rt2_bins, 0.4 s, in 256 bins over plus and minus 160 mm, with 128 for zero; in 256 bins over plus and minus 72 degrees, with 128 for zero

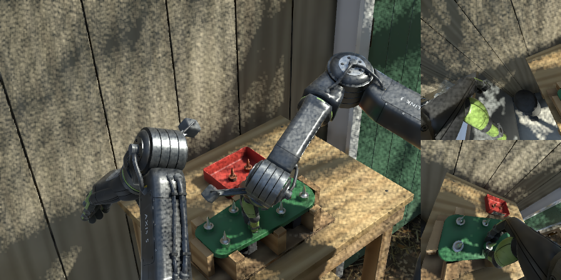R 443 -38 93, -1 -1 -100, 62 -79 0, 13, tips 14 32 124, 24 59 125, 6 60 125, -10 43 56, -22 42 51. L 550 204 257, 0 0 -100, -100 0 0, 96, tips 15 12 123, 21 -106 124, 4 -106 125, -13 -107 122, -28 -104 102. Base. Camera 32 691 918, 46 -67 -59, -85 -53 -6

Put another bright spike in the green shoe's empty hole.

0 129 127 127 128 128 58 254 129 128 128 128 128 128 128 128 128 128 128 128 128 128 128 128 128 128 128 128 128 0 128 128 128 128 128 128 128 128 128 128 128 128 128 128 128 128 128 128
